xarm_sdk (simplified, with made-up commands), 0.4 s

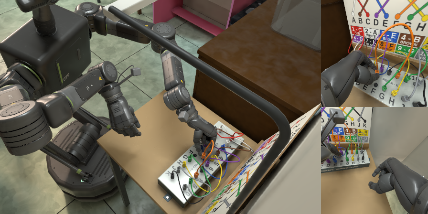R 452 -126 159, 31 20 -93, 54 -84 0, 8, tips 15 31 124, 15 63 125, 6 44 74, -10 40 67, -21 39 60. L 684 -83 88, 18 -49 -85, -94 -35 0, 0, tips 14 -36 125, 16 -58 126, 7 -45 63, -10 -43 56, -22 -41 51. Base. Camera 714 -543 900, -24 57 -79, 92 39 0
right.set_servo_cartesian([452.0, -126.0, 158.8, -180.0, -21.9, 32.9])
right.set_gripper_position(69)
right.move_thumb(15.3, 30.6, 124.4)
right.move_index(15.3, 63.0, 125.2)
right.move_middle(6.1, 43.7, 74.5)
right.move_ring(-9.7, 39.7, 66.7)
right.move_little(-20.9, 38.7, 60.0)
left.set_servo_cartesian([684.1, -83.1, 87.7, 179.8, -31.4, -69.4])
left.set_gripper_position(2)
left.move_thumb(13.9, -36.1, 124.5)
left.move_index(15.6, -57.9, 126.5)
left.move_middle(6.7, -44.7, 62.6)
left.move_ring(-10.3, -42.6, 55.7)
left.move_little(-21.8, -41.4, 50.9)
base.move(0.0, 0.0, 0.0)

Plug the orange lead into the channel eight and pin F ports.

right.set_servo_cartesian([452.1, -126.0, 158.6, -180.0, -21.9, 32.9])
right.set_gripper_position(70)
right.move_thumb(15.2, 30.7, 124.4)
right.move_index(15.1, 63.0, 125.3)
right.move_middle(6.5, 43.5, 74.8)
right.move_ring(-9.8, 39.8, 66.4)
right.move_little(-20.7, 38.7, 60.1)
left.set_servo_cartesian([668.9, -85.9, 88.5, 179.9, -31.4, -69.5])
left.set_gripper_position(0)
left.move_thumb(15.8, -47.4, 121.3)
left.move_index(17.8, -44.6, 121.8)
left.move_middle(6.7, -44.8, 62.6)
left.move_ring(-10.6, -43.0, 55.6)
left.move_little(-21.3, -41.2, 51.5)
